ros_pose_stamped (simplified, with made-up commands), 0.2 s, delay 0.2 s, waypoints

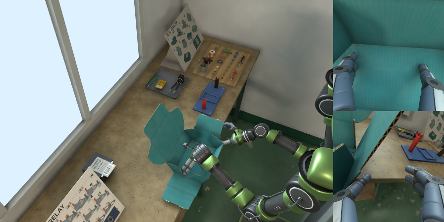R 504 -238 842, 87 -23 -45, -7 -94 33, 75, tips 0 -48 146, 12 44 147, -12 44 147. L 587 7 818, 37 5 -93, 4 -100 -3, 126, tips 0 76 145, 12 -74 146, -12 -75 146. Base. Camera 249 865 2243, 32 -58 -75, -88 -48 0
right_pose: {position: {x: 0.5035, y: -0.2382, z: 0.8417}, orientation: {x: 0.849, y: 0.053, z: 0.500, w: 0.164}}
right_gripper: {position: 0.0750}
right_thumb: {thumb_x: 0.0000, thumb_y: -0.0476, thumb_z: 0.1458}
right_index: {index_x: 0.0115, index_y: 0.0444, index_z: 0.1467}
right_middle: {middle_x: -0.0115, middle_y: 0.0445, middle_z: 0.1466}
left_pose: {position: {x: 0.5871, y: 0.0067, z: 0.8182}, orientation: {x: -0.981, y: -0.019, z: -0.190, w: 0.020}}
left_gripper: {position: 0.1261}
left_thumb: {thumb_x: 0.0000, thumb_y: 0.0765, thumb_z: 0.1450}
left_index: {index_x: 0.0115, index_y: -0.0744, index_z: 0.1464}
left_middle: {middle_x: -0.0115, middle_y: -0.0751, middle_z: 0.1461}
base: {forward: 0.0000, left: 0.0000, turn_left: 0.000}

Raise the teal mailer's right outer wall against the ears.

right_pose: {position: {x: 0.5209, y: -0.2259, z: 0.8597}, orientation: {x: 0.809, y: 0.215, z: 0.525, w: 0.152}}
right_gripper: {position: 0.0758}
right_thumb: {thumb_x: 0.0000, thumb_y: -0.0494, thumb_z: 0.1457}
right_index: {index_x: 0.0115, index_y: 0.0448, index_z: 0.1467}
right_middle: {middle_x: -0.0115, middle_y: 0.0448, middle_z: 0.1466}
left_pose: {position: {x: 0.5849, y: 0.0090, z: 0.8091}, orientation: {x: -0.982, y: -0.011, z: -0.186, w: 0.018}}
left_gripper: {position: 0.1192}
left_thumb: {thumb_x: 0.0000, thumb_y: 0.0724, thumb_z: 0.1460}
left_index: {index_x: 0.0115, index_y: -0.0746, index_z: 0.1459}
left_middle: {middle_x: -0.0115, middle_y: -0.0720, middle_z: 0.1472}
base: {forward: -0.0004, left: 0.0004, turn_left: 0.000}
